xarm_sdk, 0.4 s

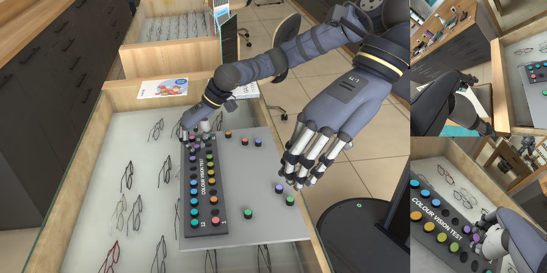R 625 -311 861, 1 0 -100, 96 -27 1, 15, tips 15 32 124, 24 63 125, 6 61 126, -10 41 61, -21 40 56. L 600 112 1116, 0 0 -100, -100 0 0, 96, tips 15 12 123, 21 -106 124, 4 -106 125, -13 -107 122, -28 -104 102. Base. Camera 886 356 1435, -32 -73 -61, -88 46 -9
right.set_servo_cartesian([625.4, -310.9, 860.8, 179.5, -0.2, 74.5])
right.set_gripper_position(132)
right.move_thumb(15.1, 31.8, 124.1)
right.move_index(23.8, 62.6, 125.1)
right.move_middle(6.5, 60.8, 125.5)
right.move_ring(-9.5, 40.6, 61.3)
right.move_little(-21.3, 40.2, 55.6)
left.set_servo_cartesian([600.5, 112.0, 1115.6, 179.9, 0.0, -89.9])
left.set_gripper_position(850)
left.move_thumb(15.1, 12.0, 123.1)
left.move_index(21.1, -105.7, 124.2)
left.move_middle(4.0, -106.2, 125.3)
left.move_ring(-12.5, -106.9, 121.5)
left.move_little(-28.1, -104.4, 102.2)
base.move(0.0, 0.0, 0.0)

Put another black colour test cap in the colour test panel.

right.set_servo_cartesian([636.0, -326.3, 848.6, 178.9, 0.1, 73.5])
right.set_gripper_position(0)
right.move_thumb(15.6, 36.7, 123.0)
right.move_index(23.3, 61.5, 125.3)
right.move_middle(6.4, 58.3, 124.7)
right.move_ring(-9.6, 40.6, 61.1)
right.move_little(-21.4, 40.2, 56.1)
left.set_servo_cartesian([600.3, 112.2, 1115.7, 179.9, 0.0, -89.9])
base.move(0.1, 0.0, 0.0)
